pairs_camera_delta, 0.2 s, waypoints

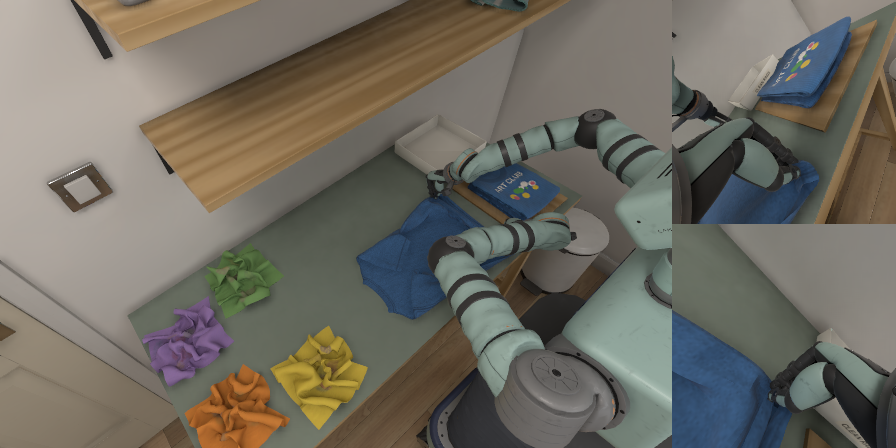R 307 -93 1210, 8 65 76, -56 -60 57, 0, tips 13 30 104, 18 40 105, 4 39 106. L 488 49 1078, 6 61 79, 28 75 -60, 0, tips 13 -28 104, 18 -39 104, 4 -40 104. Base. Camera 1720, -7 -62 -78

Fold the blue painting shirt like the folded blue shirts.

R: position x=+0 y=-8 z=-7 rotation rx=+0.0 ry=+0.0 rz=-0.1 thumb thumb_x=+5 thumb_y=+33 thumb_z=-19 index index_x=-3 index_y=-23 index_z=-14 middle middle_x=+1 middle_y=-13 middle_z=-8 | L: position x=+3 y=-5 z=-8 thumb thumb_x=+4 thumb_y=-33 thumb_z=-17 index index_x=-3 index_y=+20 index_z=-12 middle middle_x=+1 middle_y=+11 middle_z=-5 | base forward=+0 left=+0 turn_left=+0.0
